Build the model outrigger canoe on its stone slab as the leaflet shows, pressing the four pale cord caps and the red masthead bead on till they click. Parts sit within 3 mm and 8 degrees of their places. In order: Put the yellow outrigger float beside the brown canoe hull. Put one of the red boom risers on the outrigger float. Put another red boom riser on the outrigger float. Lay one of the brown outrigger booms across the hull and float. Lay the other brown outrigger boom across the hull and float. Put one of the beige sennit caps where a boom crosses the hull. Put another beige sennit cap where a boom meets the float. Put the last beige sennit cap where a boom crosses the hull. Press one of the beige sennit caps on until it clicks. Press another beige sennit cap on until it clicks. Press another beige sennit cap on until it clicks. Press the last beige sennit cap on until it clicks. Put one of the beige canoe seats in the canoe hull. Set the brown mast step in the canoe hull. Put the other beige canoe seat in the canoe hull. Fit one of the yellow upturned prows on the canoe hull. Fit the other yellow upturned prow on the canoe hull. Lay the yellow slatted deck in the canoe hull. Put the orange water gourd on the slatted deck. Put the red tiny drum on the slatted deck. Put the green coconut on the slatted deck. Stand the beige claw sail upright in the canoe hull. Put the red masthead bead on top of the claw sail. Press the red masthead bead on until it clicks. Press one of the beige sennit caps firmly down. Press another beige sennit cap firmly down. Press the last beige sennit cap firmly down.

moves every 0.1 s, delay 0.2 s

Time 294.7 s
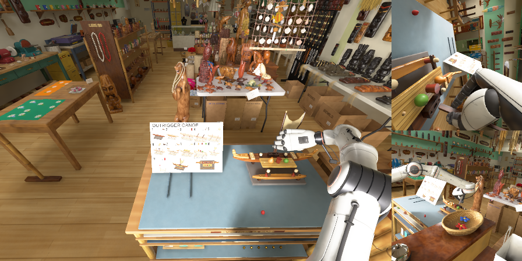C538 R620655415480571567402490482004t523545678i524577678m509564589r485561579l469560572e601582305

R499498499498511505500t501517495i502484494
R499498499498509504500t501520494i503482493
R499498499499505502500t502522494i504479492
Rt501525492i504476490
R499499499500501500500t501523493i503478491
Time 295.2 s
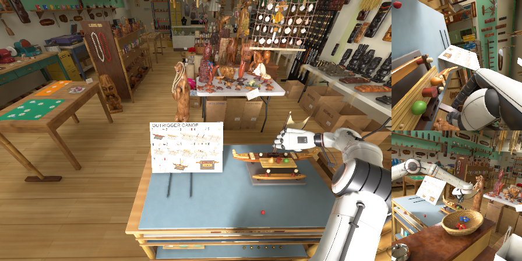C538 R620655415485573567402483497004t523545677i523577678m509564589r485561579l469560572e599577303

Rt501515496i503485495m500500499
Ri502486495
R500499499t500515496
R500501499501499499500
R500503499501499498500
